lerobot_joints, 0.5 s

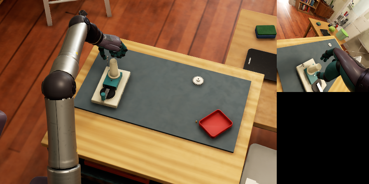R joints -23 41 -7 62 -33 68 82, 681 99 174, 0 0 -100, 58 -82 0, 44, tips 15 17 124, 24 77 126, 6 77 125, -10 40 66, -22 39 60. Torso joints 661. Base. Camera -435 -430 1555, 57 21 -80, 35 -94 0
{"j1.pos": -22.5, "j2.pos": 41.4, "j3.pos": -7.4, "j4.pos": 61.6, "j5.pos": -32.7, "j6.pos": 68.5, "j7.pos": 82.2, "grip.pos": 46, "thumb_x.pos": 15.2, "thumb_y.pos": 17.4, "thumb_z.pos": 124.5, "index_x.pos": 23.6, "index_y.pos": 76.7, "index_z.pos": 125.7, "middle_x.pos": 6.2, "middle_y.pos": 77.2, "middle_z.pos": 125.2, "ring_x.pos": -9.7, "ring_y.pos": 40.2, "ring_z.pos": 66.1, "little_x.pos": -21.6, "little_y.pos": 39.3, "little_z.pos": 59.7, "t1.pos": 661.4, "forward.pos": 0.0, "left.pos": 0.0, "turn_left.pos": 0.0}

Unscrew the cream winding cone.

{"j1.pos": -22.6, "j2.pos": 42.8, "j3.pos": -8.0, "j4.pos": 65.6, "j5.pos": -33.1, "j6.pos": 63.2, "j7.pos": 85.3, "grip.pos": 37, "thumb_x.pos": 15.3, "thumb_y.pos": 24.4, "thumb_z.pos": 124.0, "index_x.pos": 23.6, "index_y.pos": 72.2, "index_z.pos": 125.2, "middle_x.pos": 6.2, "middle_y.pos": 72.7, "middle_z.pos": 124.7, "ring_x.pos": -9.8, "ring_y.pos": 40.6, "ring_z.pos": 65.9, "little_x.pos": -20.9, "little_y.pos": 39.3, "little_z.pos": 59.6, "t1.pos": 661.4, "forward.pos": 0.0, "left.pos": 0.1, "turn_left.pos": 0.0}
